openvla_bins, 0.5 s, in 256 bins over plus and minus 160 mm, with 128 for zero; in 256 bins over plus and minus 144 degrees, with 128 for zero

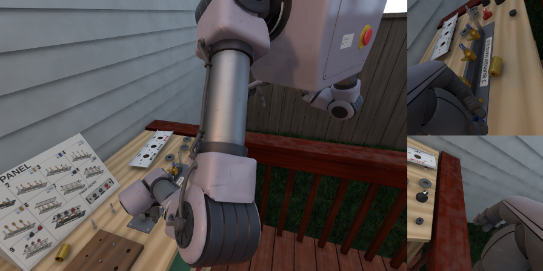R 266 -176 1105, 5 87 49, -63 -35 69, 96, tips 15 -12 123, 26 105 124, 5 106 125, -16 106 122, -40 102 103. L -165 279 725, 4 87 49, 16 48 -86, 4, tips 15 -34 124, 21 -52 126, 5 -54 125, -11 -40 59, -27 -38 54. Base. Camera 686, -4 -87 -49

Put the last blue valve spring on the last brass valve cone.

128 128 128 128 128 128 255 128 128 128 128 128 128 128 128 128 128 128 128 128 128 128 98 77 188 128 128 128 0 128 128 128 128 128 128 128 129 128 128 127 126 128 127 126 128 128 128
